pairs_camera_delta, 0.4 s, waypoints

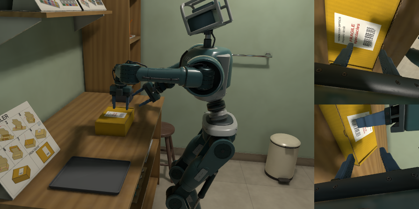R -111 -28 1537, -84 47 28, -53 -82 -22, 60. L -201 13 1495, -5 94 34, 99 9 -8, 61. Base. Camera 649, 2 -94 -34

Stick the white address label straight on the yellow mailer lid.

R: position x=+2 y=-47 z=+48 rotation rx=-1.3 ry=+4.0 rz=-10.3 grip=+21 | L: position x=+2 y=-5 z=-97 rotation rx=+1.2 ry=-6.4 rz=+2.5 grip=+20 | base forward=-1 left=+0 turn_left=+0.0
